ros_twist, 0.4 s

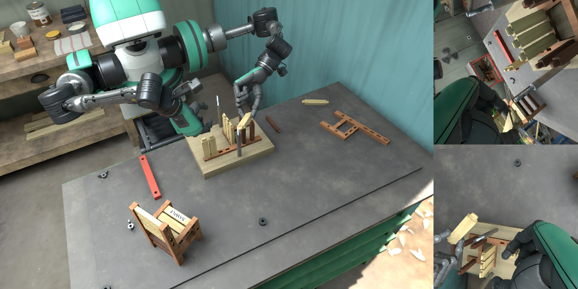R 520 96 280, -60 65 -47, 60 -3 -80, 16, tips 15 25 125, 15 68 125, 7 43 74, -9 40 66, -21 39 60. L 526 221 235, 79 -44 -43, 59 74 33, 8, tips 15 -30 124, 17 -61 125, 6 -45 63, -10 -42 56, -22 -41 51. Base. Camera 1126 -80 843, -64 21 -74, 40 91 -9

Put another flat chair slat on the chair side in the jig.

right_twist: {linear: {x: 0.000, y: 0.000, z: 0.000}, angular: {x: 0.00, y: 0.00, z: 0.00}}
right_gripper: {position: 0.015}
right_thumb: {thumb_x: 0.000, thumb_y: 0.000, thumb_z: 0.000}
right_index: {index_x: 0.000, index_y: 0.000, index_z: 0.000}
right_middle: {middle_x: 0.000, middle_y: 0.000, middle_z: 0.000}
right_ring: {ring_x: 0.000, ring_y: 0.000, ring_z: 0.000}
right_little: {little_x: 0.000, little_y: 0.000, little_z: 0.000}
left_twist: {linear: {x: -0.138, y: -0.091, z: 0.019}, angular: {x: 0.06, y: -0.39, z: -0.40}}
left_gripper: {position: 0.000}
left_thumb: {thumb_x: 0.000, thumb_y: 0.000, thumb_z: 0.000}
left_index: {index_x: 0.000, index_y: 0.000, index_z: 0.000}
left_middle: {middle_x: 0.000, middle_y: 0.000, middle_z: 0.000}
left_ring: {ring_x: 0.000, ring_y: -0.005, ring_z: -0.003}
left_little: {little_x: 0.000, little_y: 0.000, little_z: 0.000}
cmd_vel: {linear: {x: 0.000, y: 0.000}, angular: {z: 0.000}}
